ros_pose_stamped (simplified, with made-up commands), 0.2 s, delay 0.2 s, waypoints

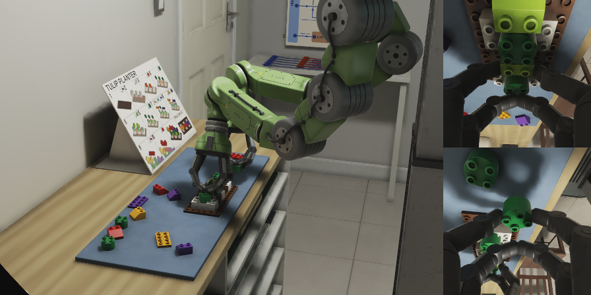R 400 -150 72, -8 43 -90, -98 -18 0, 24, tips 19 -20 146, 18 21 147, -18 5 141, -18 -5 141. L 430 29 62, 1 43 -90, -100 0 -1, 24, tips 17 20 146, 18 -21 146, -18 -4 141, -18 6 141. Base. Camera -14 1462 724, 26 -90 -34, -96 -28 1
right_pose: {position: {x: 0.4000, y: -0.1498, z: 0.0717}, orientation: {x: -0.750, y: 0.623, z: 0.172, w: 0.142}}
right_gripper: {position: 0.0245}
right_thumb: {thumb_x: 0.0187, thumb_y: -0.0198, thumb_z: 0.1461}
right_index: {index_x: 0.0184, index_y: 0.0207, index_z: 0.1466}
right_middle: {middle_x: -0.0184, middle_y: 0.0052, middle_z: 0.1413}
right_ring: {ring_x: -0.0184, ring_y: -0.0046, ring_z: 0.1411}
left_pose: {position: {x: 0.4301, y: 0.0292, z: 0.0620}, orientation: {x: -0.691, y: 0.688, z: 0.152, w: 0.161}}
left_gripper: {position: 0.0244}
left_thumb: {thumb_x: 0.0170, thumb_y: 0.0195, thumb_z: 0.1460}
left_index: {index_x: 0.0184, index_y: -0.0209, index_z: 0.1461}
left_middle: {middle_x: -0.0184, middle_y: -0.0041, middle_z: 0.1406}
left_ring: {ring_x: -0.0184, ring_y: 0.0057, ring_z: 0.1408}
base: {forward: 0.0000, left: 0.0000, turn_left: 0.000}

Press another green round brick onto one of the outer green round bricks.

right_pose: {position: {x: 0.4000, y: -0.1498, z: 0.0717}, orientation: {x: -0.750, y: 0.622, z: 0.174, w: 0.142}}
right_gripper: {position: 0.0103}
right_thumb: {thumb_x: 0.0186, thumb_y: 0.0114, thumb_z: 0.1305}
right_index: {index_x: 0.0184, index_y: -0.0233, index_z: 0.1208}
right_middle: {middle_x: -0.0184, middle_y: -0.0192, middle_z: 0.1241}
right_ring: {ring_x: -0.0184, ring_y: 0.0205, ring_z: 0.1252}
left_pose: {position: {x: 0.4276, y: 0.0306, z: 0.0560}, orientation: {x: -0.688, y: 0.689, z: 0.160, w: 0.162}}
left_gripper: {position: 0.0103}
left_thumb: {thumb_x: 0.0180, thumb_y: 0.0043, thumb_z: 0.1409}
left_index: {index_x: 0.0184, index_y: 0.0010, index_z: 0.1381}
left_middle: {middle_x: -0.0184, middle_y: 0.0079, middle_z: 0.1346}
left_ring: {ring_x: -0.0184, ring_y: -0.0063, ring_z: 0.1348}
base: {forward: 0.0000, left: -0.0007, turn_left: 0.000}
